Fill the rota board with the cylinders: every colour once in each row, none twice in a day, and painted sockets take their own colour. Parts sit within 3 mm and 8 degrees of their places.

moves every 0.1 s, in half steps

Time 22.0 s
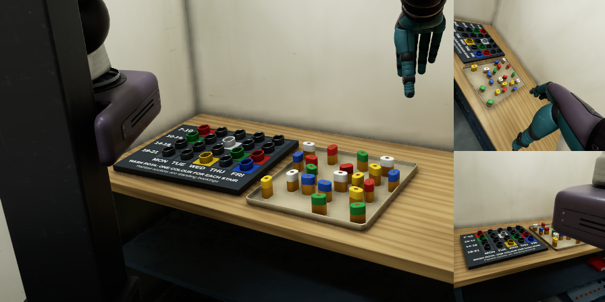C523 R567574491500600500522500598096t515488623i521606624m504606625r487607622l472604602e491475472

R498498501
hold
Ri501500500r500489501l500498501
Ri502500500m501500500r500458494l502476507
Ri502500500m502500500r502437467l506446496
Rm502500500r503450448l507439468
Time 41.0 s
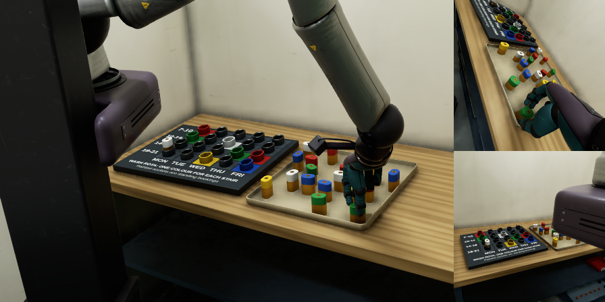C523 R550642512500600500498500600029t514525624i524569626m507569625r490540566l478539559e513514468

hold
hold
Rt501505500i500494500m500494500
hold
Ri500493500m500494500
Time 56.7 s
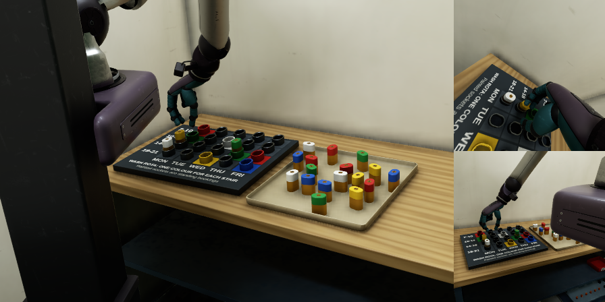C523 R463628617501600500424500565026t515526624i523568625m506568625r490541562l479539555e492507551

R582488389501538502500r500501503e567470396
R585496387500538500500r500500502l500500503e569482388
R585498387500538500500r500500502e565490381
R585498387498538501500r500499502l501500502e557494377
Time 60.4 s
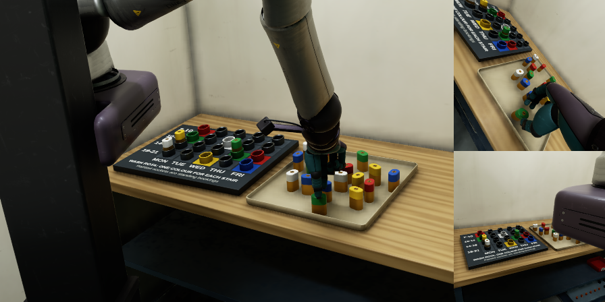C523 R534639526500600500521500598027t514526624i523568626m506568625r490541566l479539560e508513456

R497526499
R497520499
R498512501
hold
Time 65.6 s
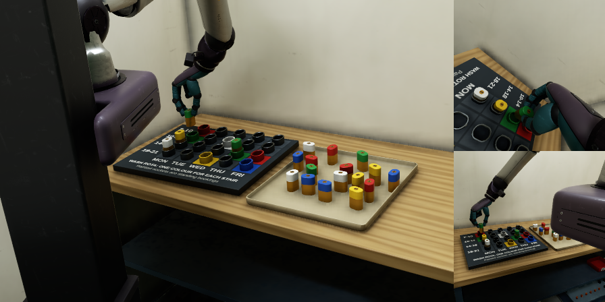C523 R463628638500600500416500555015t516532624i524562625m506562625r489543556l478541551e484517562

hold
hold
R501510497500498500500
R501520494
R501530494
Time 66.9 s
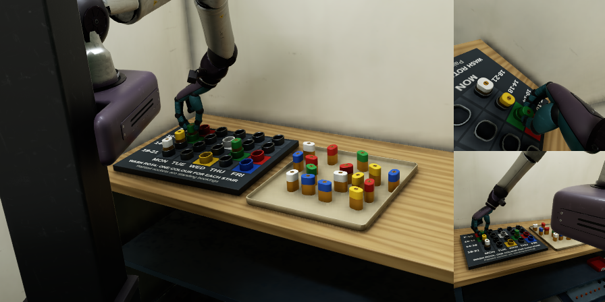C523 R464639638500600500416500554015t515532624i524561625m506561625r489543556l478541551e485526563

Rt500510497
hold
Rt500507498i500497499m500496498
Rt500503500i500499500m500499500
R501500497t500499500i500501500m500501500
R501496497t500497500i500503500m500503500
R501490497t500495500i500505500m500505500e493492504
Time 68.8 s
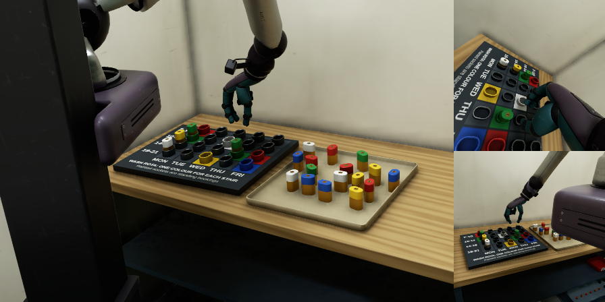C523 R499627608500600500437500578029t515525624i524569626m507569625r490541566l479540559e504507536

R600498411500526500500
R599500409500526500500
R598500412500526500500
R597498410500526500500
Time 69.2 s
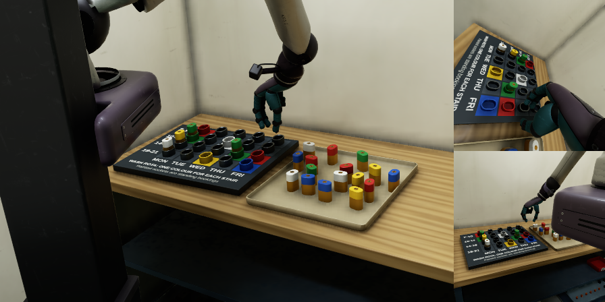C523 R517627592500600500451500587029t515525624i524569626m507569625r490540566l478539560e510506523

R597498410500526500500
R599498409500528500500
R600498411500528500500
R598500412499528498500
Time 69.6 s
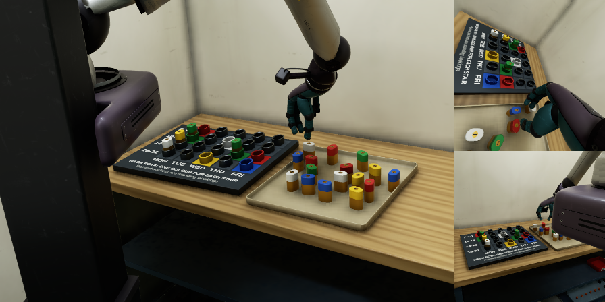C523 R535627577500600501466499594029t515525624i524569626m507569625r490540566l478539560e513507510

R596502411499526498500e511508453
R592504416500524500500
R577512428500518500500
R561522443500512500500
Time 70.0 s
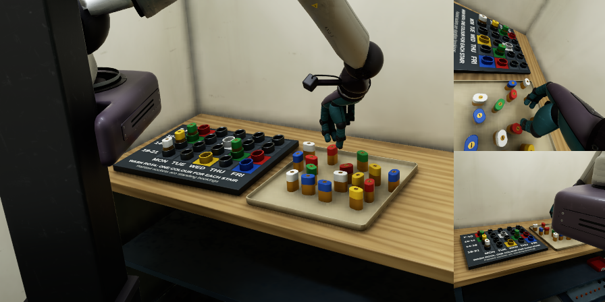C523 R550629563500600500479500598029t515525624i524569626m507569625r490540566l478539560e515509502

R538532462
R519536478
R506530491
R502522496
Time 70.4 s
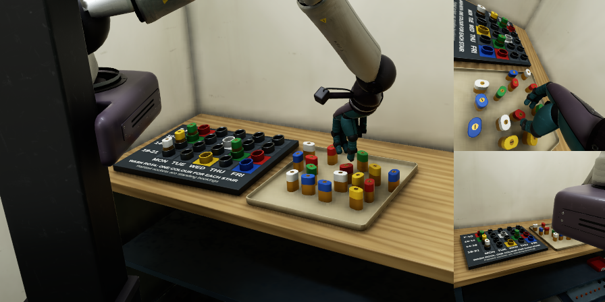C523 R555634560500600500480500598029t515525624i524569626m507569625r490540566l478539560e517515500

hold
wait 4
R497498499
R496498500
hold
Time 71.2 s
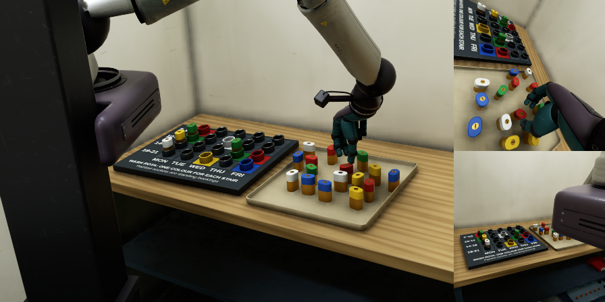C523 R554636560500600500480500598029t515525624i524569626m507569625r490540566l478539560e518516500

R496498500
hold
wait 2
R497510499
R496520498
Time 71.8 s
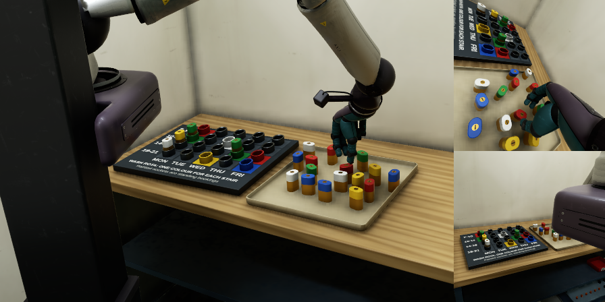C523 R554636560500600500480500598029t515525624i524569626m507569625r490540566l478539560e518517500

R496528498
R499528498
R499526498
R497520499
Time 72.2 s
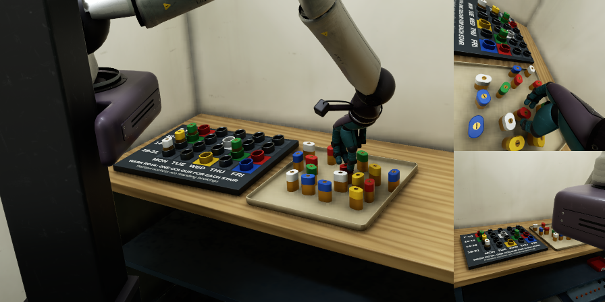C523 R554641560500600500480500598029t515525624i524569626m507569625r490540566l478539560e519521500

R499512498
hold
hold
hold
Rt500505500i500494500m500495500
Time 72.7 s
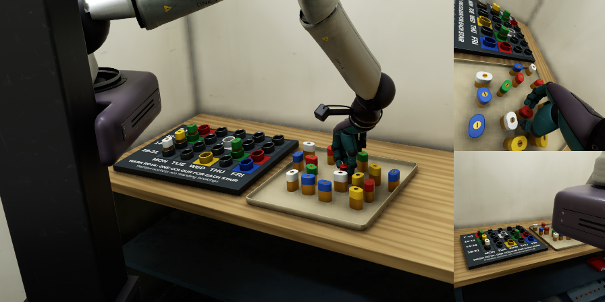C523 R554643560500600500480500598029t515525624i524569626m507569625r490540566l478539560e519523500

hold
Rt500505500i500493500m500495500
Rt500505500m500495500
Rt501505499i499496499m500498500l501500499
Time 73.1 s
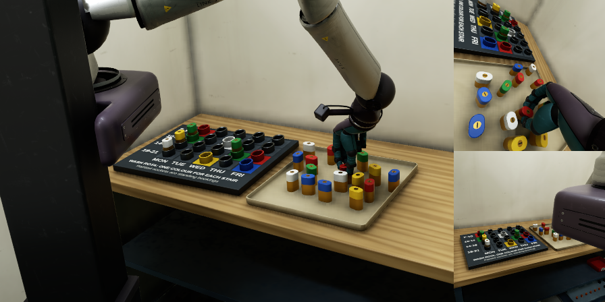C523 R554643560500600500480500598017t515530625i524562626m507563625r490540566l478539560e519523500

Rt502513496i499493497m499495498r500500498l501501498
R497494499t502517494i498491497m499494497r500500497l501501497
R497478499t501513495i499493497
R497454499t501513496i499491497m500494497r500500497l501500498
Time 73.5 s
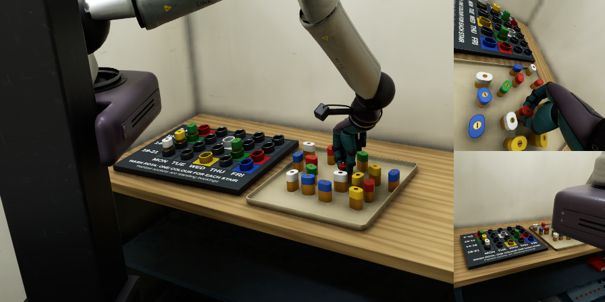C523 R554642560500600500480500598015t515532624i524562625m506562625r490540563l479540557e519522500

R493426504r500500497l501500498
R486408511500496500500t502516495i498490497m500493497l500500498
R465412534500490500500t502517495r500500497l500500498
R442430558500482500500l500500498
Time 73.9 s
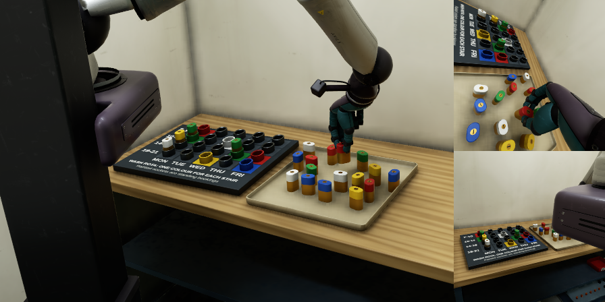C523 R552628562500600500478500598014t515532624i524561625m506561624r490540560l479540555e516510501

R422456580500478500500t502516495r500501497l500501498
R414476592500474500500
R409490595500474500500t502515496i499491498m500494498r500501498l500501498e483486570
R409494595500474500500t501514496r500501498e482492573
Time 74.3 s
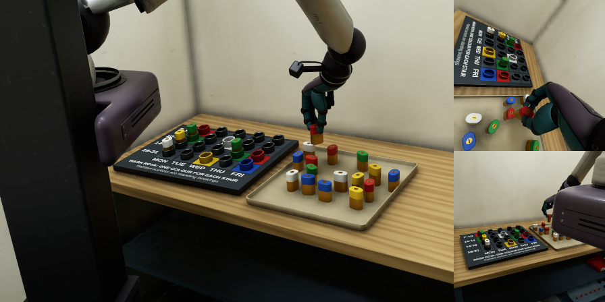C523 R538623577500600500464500593015t515532624i524561626m506562625r490541557l478541552e513505510

R409496595500474500500l500501499
R409496595500474500500t501512496i499492497m499494498r500501499
R409496595500476500500t502511497i499493498m499495498r500501499
R409494595500476500500t502510497i499494498m499496498
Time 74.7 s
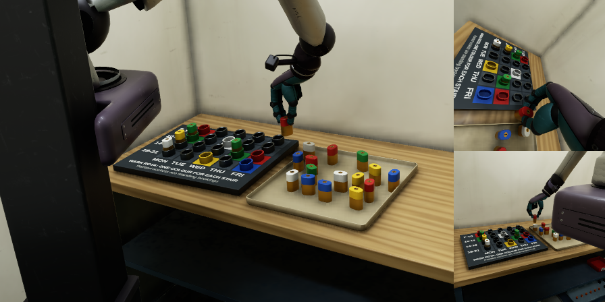C523 R523623594500600500450500587015t514531624i524561626m506562625r490542556l478542551e509505522

R409494595500474500500t502509497i499495498
R409496595500474500500t501509498
R409496595502474499500
R409496595502474499500t502513497i498493498m500495499
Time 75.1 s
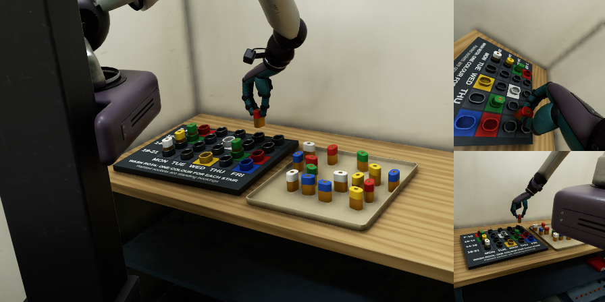C523 R507622611500600500437500578015t514531624i524561625m506562625r490543556l478542551e504507536

R409496595500474500500t502514496
R409496595500476500500t502513496m500495498
R409496595500476500500t501511497i499493498
R409496595503476501500t501510497m500496498
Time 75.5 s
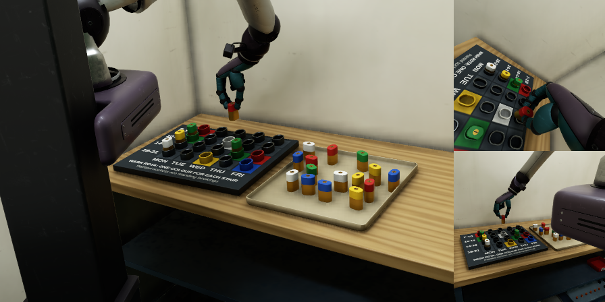C523 R491622628500600499426501568015t515532624i523561626m506562625r490543556l478542551e495511549

R411496591503474501500t501509497i499494498
R415498587500476500500
R428504576500482500500t501509498m500497499
R440512562t501511497i499494498m500496498
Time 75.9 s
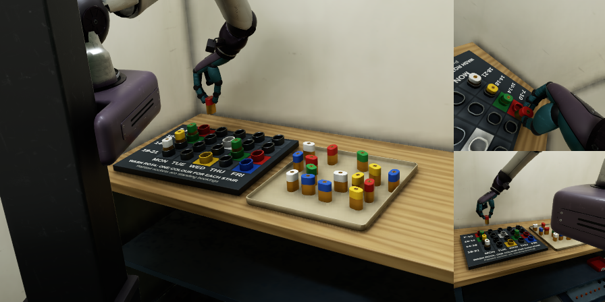C523 R476622644500600500417500556015t515531624i523561626m506562625r490543556l478542551e486519561

R459520540502494499500t501512497i499493498m500495498
R476526522
R489524509
R497518502m500496498
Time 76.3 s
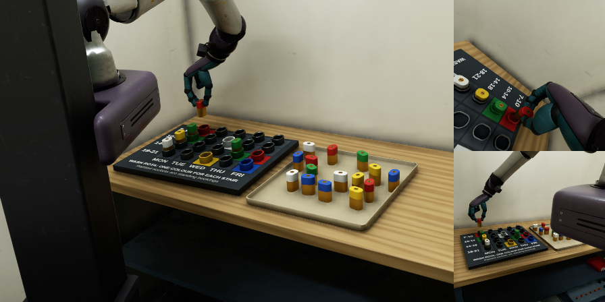C523 R471626650500600500416500554015t514531624i524561626m506562625r490543556l478542551e481525566

R499510498
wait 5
R501498497
hold
Rt502511497i499494498
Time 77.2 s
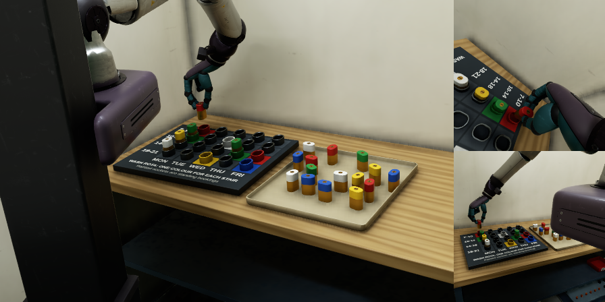C523 R471628650500600500416500554015t514531624i524561626m507562625r490543556l478542551e481527566

R501498497
hold
hold
R501510497500506500500
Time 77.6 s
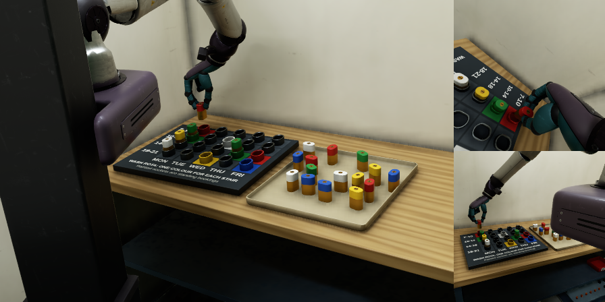C523 R471628650500600500416500554015t515531624i524561626m507562625r490543556l478542551e481527566

R501522497498510501500
R501532497498510501500
R499534498
R499532498
